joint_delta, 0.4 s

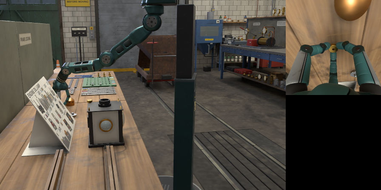R joints -7 46 38 -20 -48 -149, 672 48 39, 0 -1 -100, -96 26 -1, 18, tips 0 -18 151, 15 9 152, -15 9 152. Torso joints 728. Base. Camera -254 1669 517, 22 -95 -23, -97 -23 -1

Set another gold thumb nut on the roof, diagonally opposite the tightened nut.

R500498507502495497485t500514493i481489488m519489488 T543 B500500500
